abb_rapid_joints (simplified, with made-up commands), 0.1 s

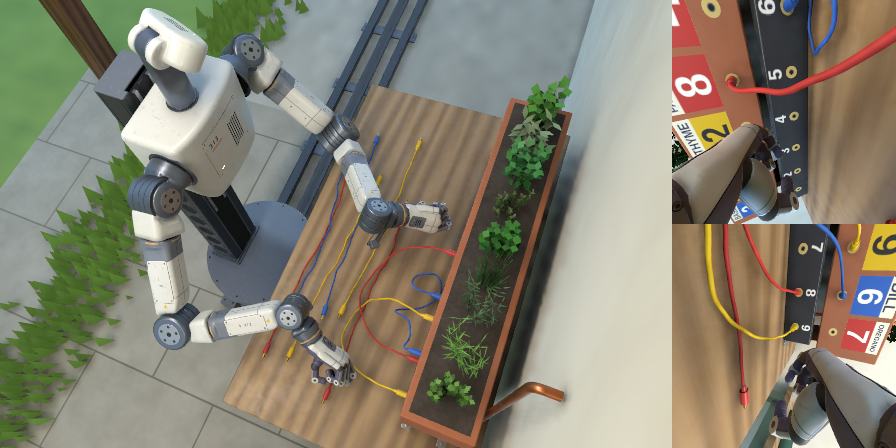R joints 18 43 -20 108 -1 -74 -9, 583 -435 66, 19 -77 -61, 96 28 -5, 16, tips 17 25 107, 17 69 108, 7 43 75, -10 41 66, -21 39 60. L joints 48 0 -51 74 -26 -95 6, 668 107 86, 15 82 -56, -98 20 2, 16, tips 17 -25 106, 17 -69 108, 6 -43 74, -10 -40 66, -22 -39 60. Torso joints 661. Base. Camera 799 -553 1422, -26 35 -90, 91 40 -10
T_ROB_R: MoveAbsJ [18.0,43.4,-19.8,107.7,-1.1,-73.7,-8.6], v10, fine, tool0;
T_ROB_R: g_MoveTo 15.8;
T_ROB_R: Set_thumb [16.8,25.2,106.6];
T_ROB_R: Set_index [17.0,68.8,107.5];
T_ROB_R: Set_middle [6.5,43.2,74.7];
T_ROB_R: Set_ring [-10.0,40.6,66.1];
T_ROB_R: Set_little [-21.3,38.9,59.6];
T_ROB_L: MoveAbsJ [47.7,0.3,-50.9,74.1,-26.2,-94.6,6.2], v10, fine, tool0;
T_ROB_L: g_MoveTo 16.0;
T_ROB_L: Set_thumb [16.7,-25.2,106.4];
T_ROB_L: Set_index [17.0,-69.0,107.9];
T_ROB_L: Set_middle [6.2,-43.5,74.2];
T_ROB_L: Set_ring [-10.0,-40.1,66.1];
T_ROB_L: Set_little [-21.6,-39.4,59.6];
Set_torso [660.9];
Set_base [0.0,0.0,0.0];

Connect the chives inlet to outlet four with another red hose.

T_ROB_R: MoveAbsJ [19.0,40.6,-19.3,106.1,-6.0,-79.5,-2.5], v150, fine, tool0;
T_ROB_R: Set_thumb [16.8,25.1,106.6];
T_ROB_R: Set_index [17.2,68.6,106.8];
T_ROB_R: Set_middle [6.6,43.3,74.8];
T_ROB_R: Set_ring [-10.0,40.7,66.2];
T_ROB_R: Set_little [-21.1,38.9,59.7];
T_ROB_L: MoveAbsJ [47.9,-1.5,-48.1,70.4,-27.5,-97.0,11.5], v150, fine, tool0;
T_ROB_L: Set_thumb [16.6,-24.5,106.1];
T_ROB_L: Set_index [16.4,-69.3,108.2];
T_ROB_L: Set_middle [6.2,-43.5,74.3];
T_ROB_L: Set_ring [-10.1,-39.5,66.0];
T_ROB_L: Set_little [-21.2,-39.7,59.8];
